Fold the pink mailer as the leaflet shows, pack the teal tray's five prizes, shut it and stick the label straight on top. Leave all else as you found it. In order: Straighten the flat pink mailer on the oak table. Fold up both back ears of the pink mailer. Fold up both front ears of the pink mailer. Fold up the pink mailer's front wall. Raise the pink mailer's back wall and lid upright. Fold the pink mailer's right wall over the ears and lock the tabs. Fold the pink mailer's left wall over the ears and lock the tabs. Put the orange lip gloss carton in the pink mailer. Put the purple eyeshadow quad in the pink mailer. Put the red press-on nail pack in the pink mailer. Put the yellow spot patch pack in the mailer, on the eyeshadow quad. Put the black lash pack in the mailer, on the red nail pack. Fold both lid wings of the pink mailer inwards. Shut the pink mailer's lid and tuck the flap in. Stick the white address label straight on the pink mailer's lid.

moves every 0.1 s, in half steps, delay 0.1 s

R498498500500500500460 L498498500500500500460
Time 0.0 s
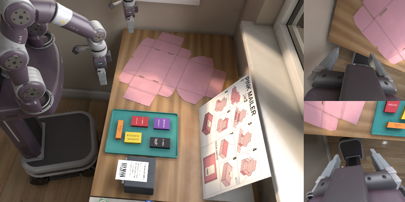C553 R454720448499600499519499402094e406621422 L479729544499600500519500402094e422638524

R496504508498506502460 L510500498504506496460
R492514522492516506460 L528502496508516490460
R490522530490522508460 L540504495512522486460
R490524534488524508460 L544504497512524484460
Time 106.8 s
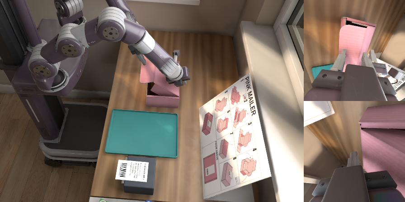C553 R546736458538583540408540505000e473641433 L508718468543590498590456494050e444616500

R488504506
hold
hold
hold
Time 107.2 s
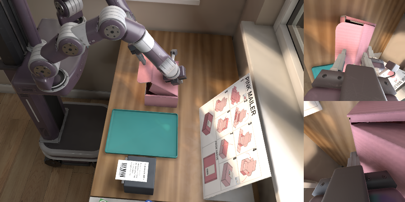C553 R543739460537584540408538506000e473641435 L508718468543590498590457494050e444616500

R498504508 L508518506
R498504510 L516536510500502500500
R498504510 L524538508
L528524502
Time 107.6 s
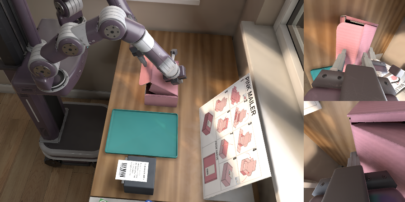C553 R543739461537584540408538506000e474641435 L509723469543590497590457494050e447618499

R496502506500500502500 L528516500
R496502504 L526516500
L516516500
L508514500
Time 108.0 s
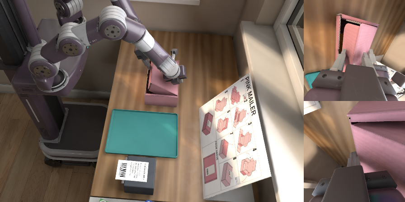C553 R544739461537584540408538507000e474641435 L514727469542591497590458493050e452622498

L502514500
L498518500
L496522500
R496500502 L490522500500500500497
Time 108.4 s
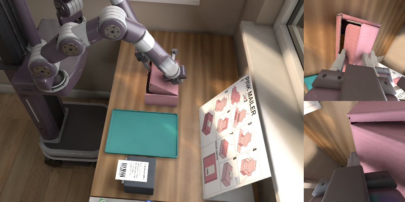C553 R544739461537584540408538507000e474641435 L514730469543590497590457493052e453623496

R506492492 L474518502500500506500
R514482478498496500530 L458514503500500514517
R511464452488482496500 L456520503500500518500
R499452428476466492500 L466528504502500520519
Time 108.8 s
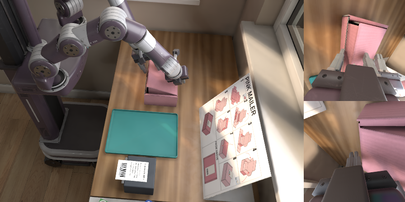C553 R546737458536585539407538504019e474641434 L509734470537593498592462493068e453624496

R491448414470456490500 L476530504502500518500
R489450412468454492500 L486528502502500516500
R481450412466454492500 L492524502500500510500
R471454414466454492500 L496520502
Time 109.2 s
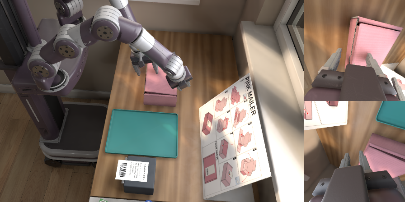C553 R544727440532589532415541468030e470636427 L505739470527596499596473493078e456627494

R457460415466454492500 L496512502
R445466419466456492500
R439470423466456492500
R435472425466454492500
